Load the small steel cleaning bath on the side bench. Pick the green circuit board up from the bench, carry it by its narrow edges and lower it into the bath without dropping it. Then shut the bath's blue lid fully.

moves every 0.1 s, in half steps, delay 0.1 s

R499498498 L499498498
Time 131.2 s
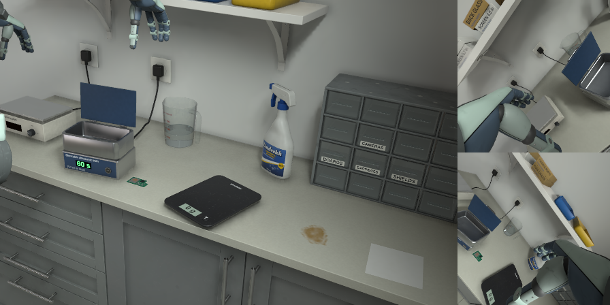C525 R460560507499600499538501593081t513490603i518589604m503590605r489590602e400525452 L363586567500600500462500408081t513510603i518411604m503411605r489410602e296533505

Rm500499500
Ri498500500m500484499r500491501
R497500497i496500500m500463488r500464495
Ri496500500m501452468r502446473 L497500497
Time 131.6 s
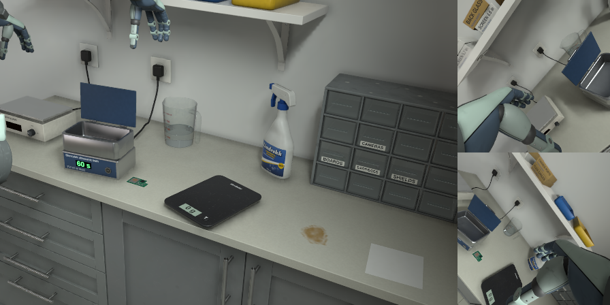C525 R460560507499600499538501593078t513490603i516589604m503572603r489577603e400525452 L363586567500600500462500408081t513510603i518411604m503411605r489410602e297533505

Ri497500500m502464463r502456456
Rm502483472r502479460
L499498498
Rm500498494
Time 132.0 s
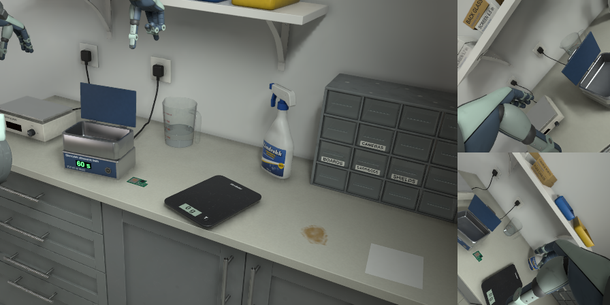C525 R460560507499600499538501593061t513489603i513589604m505537567r491534558e400525452 L363586567500600500462500408081t513510603i518411604m503411605r489410602e296533505

Rm500500496r500500497
Re503498495
Re501494481
Re503490472
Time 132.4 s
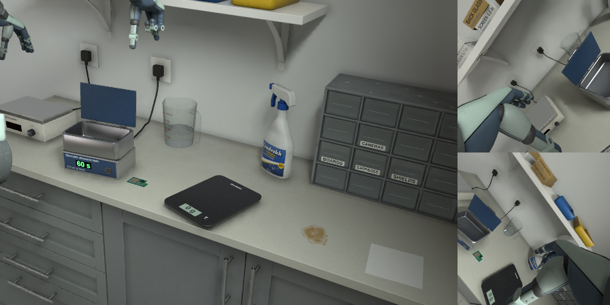C525 R460560507499600499538501593061t513489603i513589604m505537563r491534556e400525451 L363586567500600500462500408081t513510603i518411604m503411605r489410602e296533505

R499498496e503490470
R498506501t500503501i500497501e500494484
R496520507t500507501i500494501
R492540519t500509499i500491498
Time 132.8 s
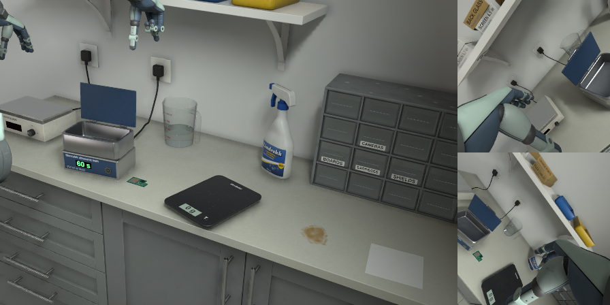C525 R460561507499600499537501593059t513491604i513587604m505537563r491534556e400523445 L363586567500600500462500408081t513510603i518411604m503411605r489410602e296533505

R489560530500502500500t500510494i500490493
R485576537t500511489i500490489
R483586539501502498500t500510488
R483588539501502498500t500504494i500496494e480522542
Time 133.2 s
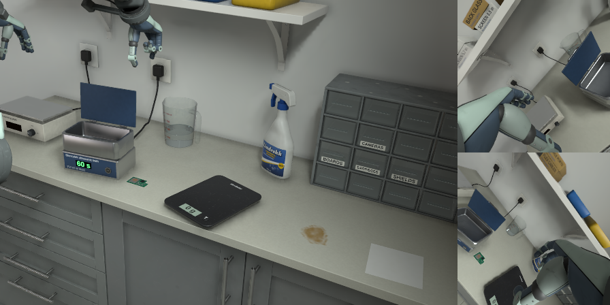C525 R457577515499600499539501592036t513506595i513572595m505537563r491534556e394527455 L363586567500600500462500408081t513510603i518411604m503411605r489410602e297533505

R483592539502502499500t500503496e493514529
R484592541502504499500t500506500i500493499m500500499r500500499e504510522
R484592541t500501499i500499499m500500499r501500500e510512524
R484592541t500504499i500496499r500500499e521512524
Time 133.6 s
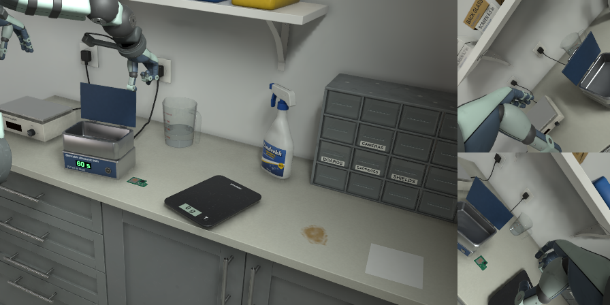C525 R454595524500600500540500591029t513511592i513568593m505537562r491534555e393529459 L363586567500600500462500408081t513510603i518411604m503411605r489410602e296533505

R485592539500502500500t500508498i501492498m500500497r500500498e533512522
R485592537t500498499i500502499m500500501r500500501e541514524
R485594537502502499500r500500501e542522533
R488594534i499506500m500500502e544528540
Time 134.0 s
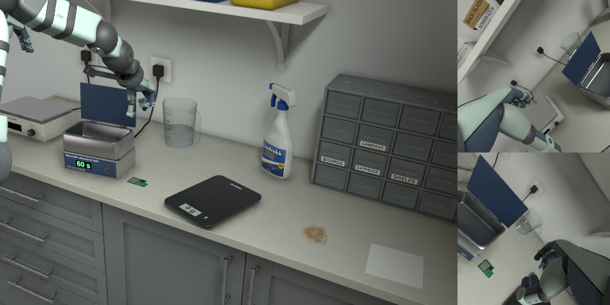C525 R451616532500600499541501591025t513513591i514565591m505537561r492534555e399531464 L363586567500600500462500408081t513510603i518411604m503411605r489410602e296533505

R489594530502502499500e535538549
R490594523
R490588519
R493570514
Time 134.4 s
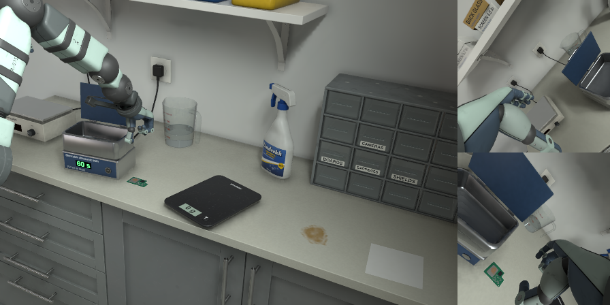C525 R449636539500600500542500591031t513509591i513569591m505537562r492534555e406539473 L363586567500600500462500408081t513510603i518411604m503411605r489410602e296533505

R494552508
R497530503
hold
R499500498
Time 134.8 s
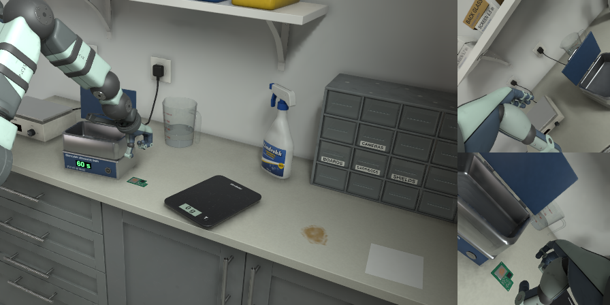C525 R448646541500600500542500591031t513509591i513569591m505537562r492534555e408546480 L363586567500600500462500408081t513510603i518411604m503411605r489410602e296533505

hold
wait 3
R499498496
hold
hold
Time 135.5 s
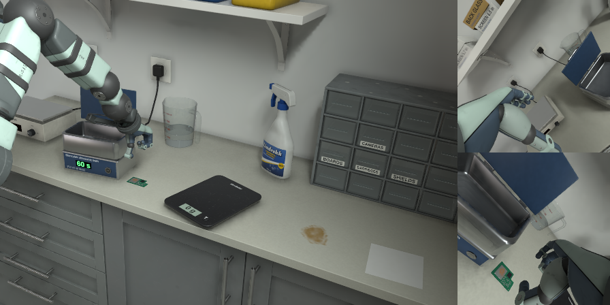C525 R448646540500600500542500591031t513509591i513569591m505537562r492534555e408546480 L363586567500600500462500408081t513510603i518411604m503411605r489410602e296533505

hold
R499516498
R498536499e518522514
R496556499e530532519
R496568501e527542526
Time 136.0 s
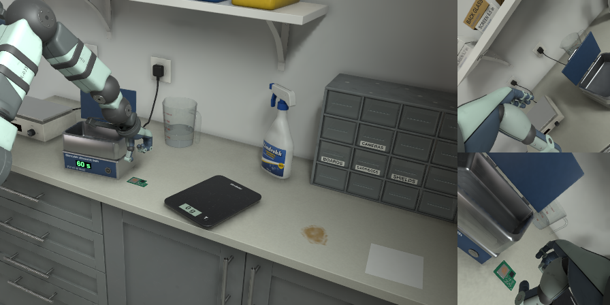C525 R447650540500600500542500591031t513509591i513569591m505537562r492534555e410548481 L362586567500600500462500408081t513510603i518411604m503411605r489410602e296533505

R496566499
R496552499
R498540499
R499530498
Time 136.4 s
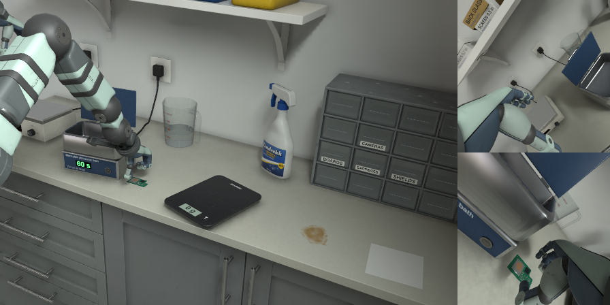C525 R447665541500600500542500591031t513509591i513569591m505537562r492534555e414558487 L363586567500600500462500408081t513510603i518411604m503411605r489410602e296533505

R499522498500502500500
R499516498
R498508499
hold
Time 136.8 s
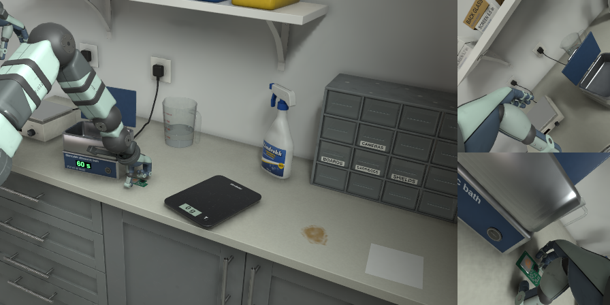C525 R447669541500600500543500590032t513509591i513569591m505537562r492534555e415560488 L363586567500600500462500408081t513510603i518411604m503411605r489410602e296533505

hold
hold
Rt500503500i500497500
Rt501505500i501495500
hold
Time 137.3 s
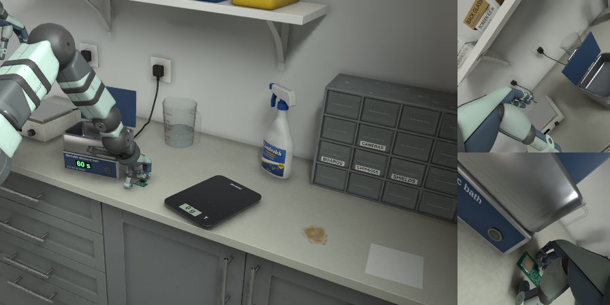C525 R446669541500600500543500590030t512510591i513568591m505537562r492534555e415560488 L362586567500600500462500408081t513510603i518411604m503411605r489410602e296533505

Rt501506500i501495500
R501502498i500495500
Rt501504500i500495500
Ri501495500
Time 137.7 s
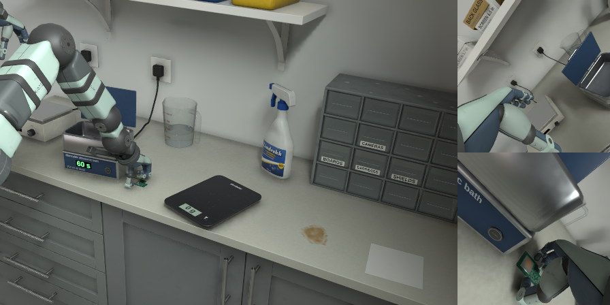C525 R446669541500600500543500590021t513515591i514561591m505537562r492534555e415561488 L363586567500600500462500408081t513510603i518411604m503411605r489410602e296533505

Rt501502500i501495500
Rt500502500i500495500
Rt499500500i500499500
Rt500502499i500497499m500500498r500500499
R499502496m500500497r500500497
Rt501504499i501495498
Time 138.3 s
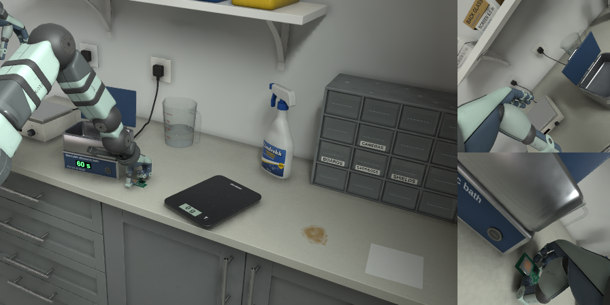C525 R447669541500600500543500590019t514516590i514559591m505537561r492534555e415561489 L362586567500600500462500408081t513510603i518411604m503411605r489410602e296533505

Rt500504499m500500497
Rm500500497r500500498
Ri501494498
hold
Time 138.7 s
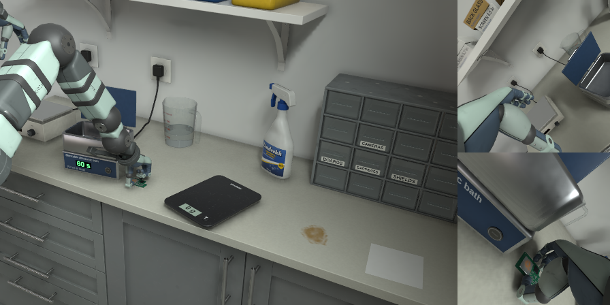C525 R446669541500600500543500590018t514517591i514559591m505537558r492534552e415561488 L363586567500600500462500408081t513510603i518411604m503411605r489410602e296533505

R499496498t500505499i501492498m500500498r500501498
R499486498
R499472498
R499458498t500506498i501492497m500500498r500501498
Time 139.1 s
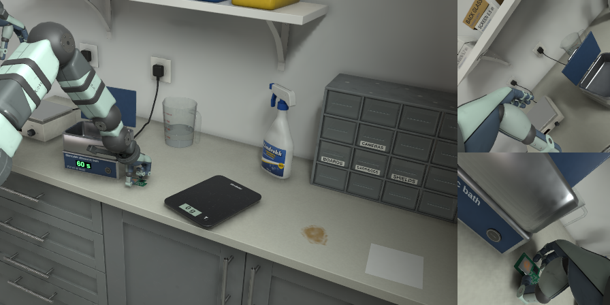C525 R447668541500600500543500590018t514517591i514559592m505537556r492535550e415560488 L363586567500600500462500408081t513510603i518411604m503411605r489410602e296533505

R499442496
R499424496
R499416496500496500500m500501498r500501498
R497412497500492500500
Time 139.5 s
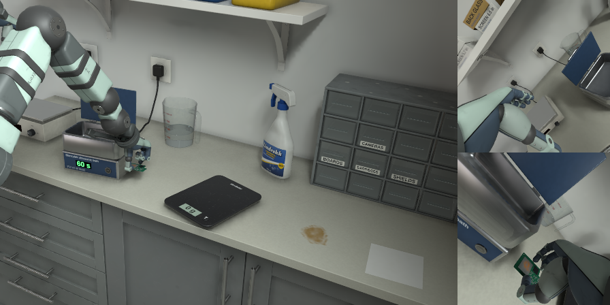C525 R446652541500600500542500591018t514517591i514559592m505537554r492536548e412548481 L363586567500600500462500408081t513510603i518411604m503411605r489410602e296533505

R497418495500482500500
R494426493499466498500
R492442492499454498500
R492456492500450500500
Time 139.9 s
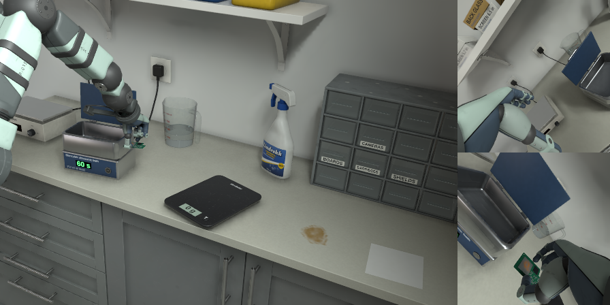C525 R445636540501600500521500598018t514517591i514559592m505538552r492536547e413540473 L362586567500600500462500408081t513510603i518411604m503411605r489410602e296533505

R492468492498450501500
R490476492498450501500
R490480492500448500500
R488482493500448500500
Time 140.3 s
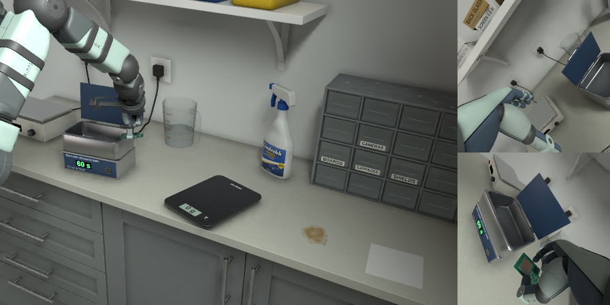C525 R443631539501600500488500599018t514517591i514559592m505538552r492536547e419539469 L363586567500600500462500408081t513510603i518411604m503411605r489410602e296533505

R486484495500450500500
R483486498500450500500
R478490504500450500500
R474492511500450500500
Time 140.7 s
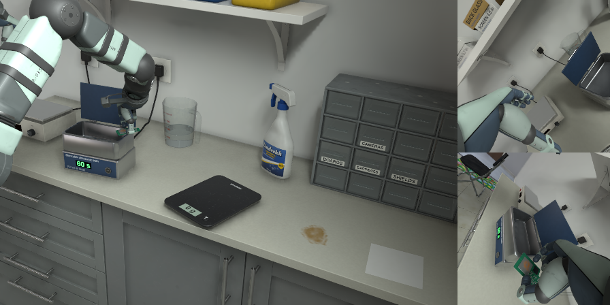C525 R440628539500600500451500587018t514517591i514559592m505538552r492536547e426541469 L363586567500600500462500408081t513510603i518411604m503411605r489410602e296533505

R466496519500450500500
R460500527500450500500
R451506535500452500500
R442512546500454500500
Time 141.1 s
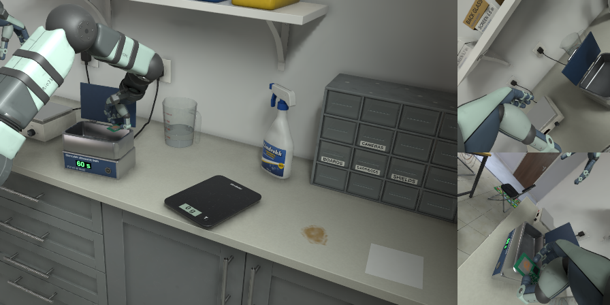C525 R433628544500600500422500563018t514517591i514559592m505538552r492536547e430548473 L363586567500600500462500408081t513510603i518411604m503411605r489410602e296533505

R436516554500458500500
R438518555500462500500
R448516547500470500500
R461512533500478500500
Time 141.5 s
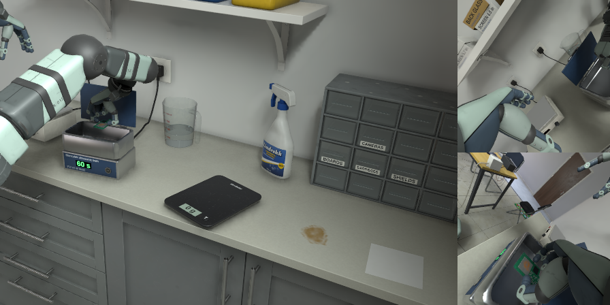C525 R419632557500600500406500534018t514517591i514559592m505538552r492536547e432569486 L363586567500600500462500408081t513510603i518411604m503411605r489410602e296533505

R478504518502486499500
R491500504
hold
hold
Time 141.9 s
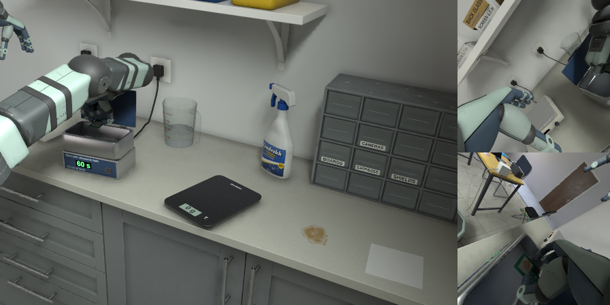C525 R416633560500600500404500528018t514517591i514559592m505538552r492536547e432575488 L363586567500600500462500408081t513510603i518411604m503411605r489410602e296533505

hold
hold
hold
R497500495
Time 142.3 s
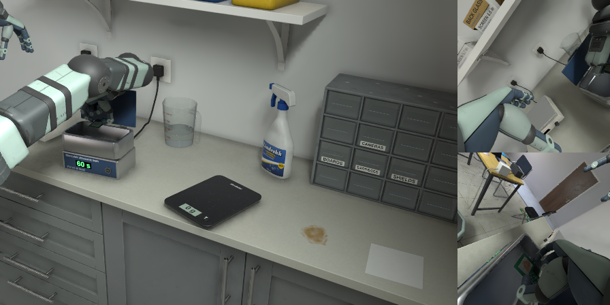C525 R416633560500600500404500528018t514517591i514559592m505538552r492536547e432575488 L363586567500600500462500408081t513510603i518411604m503411605r489410602e296533505

hold
R497498495
hold
hold
R497514497
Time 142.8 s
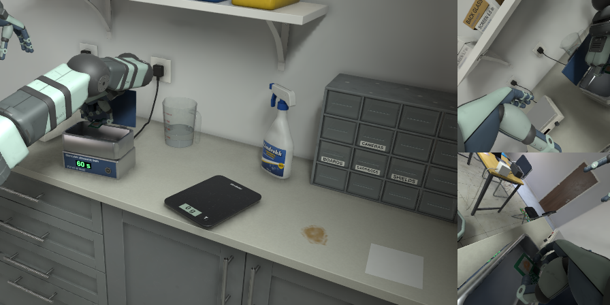C525 R416633560500600500404500529018t514517591i514559592m505538552r492536547e432575488 L363586567500600500462500408081t513510603i518411604m503411605r489410602e296533505

R497530497
R497548495498500501500
R497556497
R499556496
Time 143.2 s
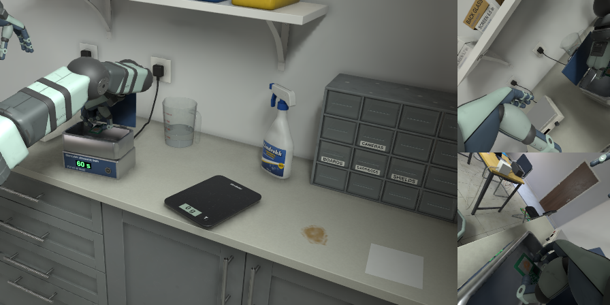C525 R416641559500600500404500528018t514517591i514559592m505538552r492536547e431580490 L363586567500600500462500408081t513510603i518411604m503411605r489410602e296533505

R499548496
R499536496
R497524497
R499518496
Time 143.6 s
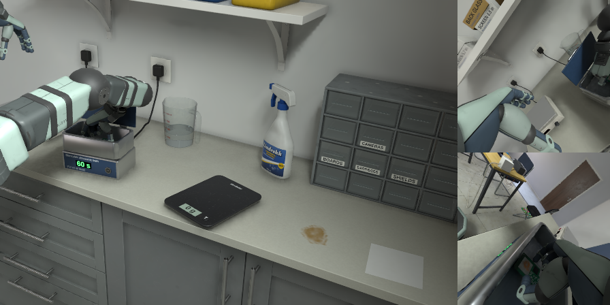C525 R416650560500600499404500529018t514517591i514559592m505538552r492536547e431584491 L363586567500600500462500408081t513510603i518411604m503411605r489410602e296533505

R499514496
R498508494
R498508494
hold
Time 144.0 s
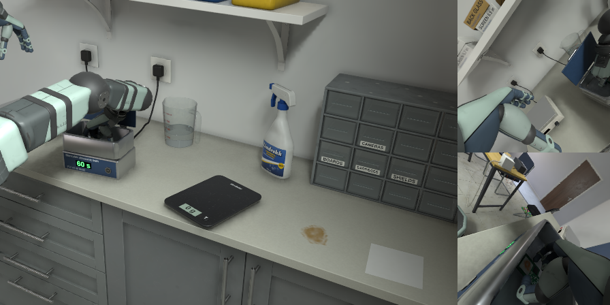C525 R416652560500600500404500529018t514517591i514559592m505538552r492536547e431585491 L362586567500600500462500408081t513510603i518411604m503411605r489410602e296533505

hold
Rt499505498i501494498
Rt500502500i501498500
Rt500499500i500500501
Ri500501500
Rt500498500
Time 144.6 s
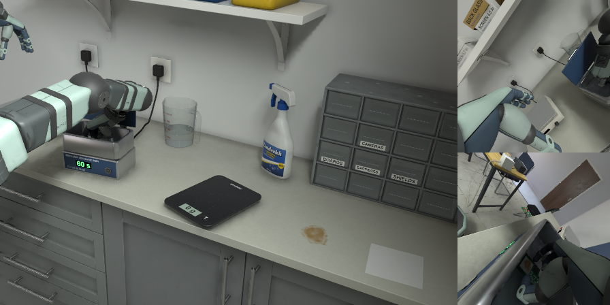C525 R416652560500600500404500529019t514517591i514559591m505538552r492536547e431585491 L363586567500600500462500408081t513510603i518411604m503411605r489410602e296533505

Rt500498500i500502500
Rt499496501i499504501
Rt498493501i498509501m500499503r500499502
Rt498492500i498510501m500500505r500499504
Ri498510501m500500505r500499504
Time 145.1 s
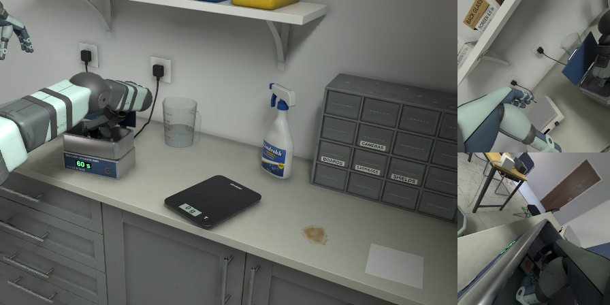C525 R416652560500600500404500529023t513514591i514563591m505537554r492536548e431585491 L362586567500600500462500408081t513510603i518411604m503411605r489410602e296533505

R499504496t499494500i499507501m500500505r500499505
R501498496t500495500m500500504r500499504
R501492496t501498500i500501500m500499504r500499504
R499484496t501504499i500496499
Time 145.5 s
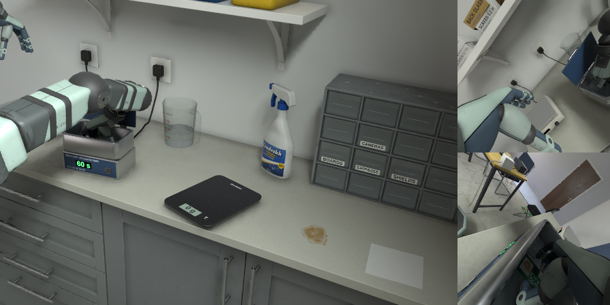C525 R415652560500600500404500529031t512509591i513570591m505537559r492534553e431585491 L362586567500600500462500408081t513510603i518411604m503411605r489410602e296533505

R497476495t501508499i501492498m500500499r500500499
R496460493t501508499i501492499m500500497
R498444494t501500500i500500501m500500501r500500501
R498432494
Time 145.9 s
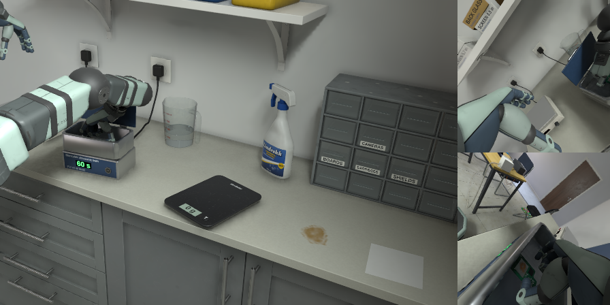C525 R415647560500600500404500529023t513515590i514563590m505537560r492534553e431582490 L363586567500600500462500408081t513510603i518411604m503411605r489410602e296533505

R499426496
R499436496
R499454496
R498476494
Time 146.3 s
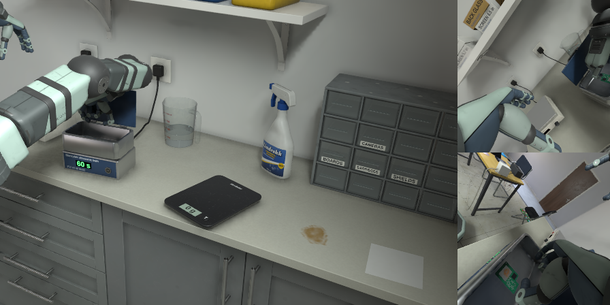C525 R416633560500600500404500529026t513513590i513566591m505536562r492534555e432575488 L363586567500600500462500408081t513510603i518411604m503411605r489410602e296533505

hold
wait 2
Rt500499501i500501501
Rt501496507i499506508
Rt501489512i499514512
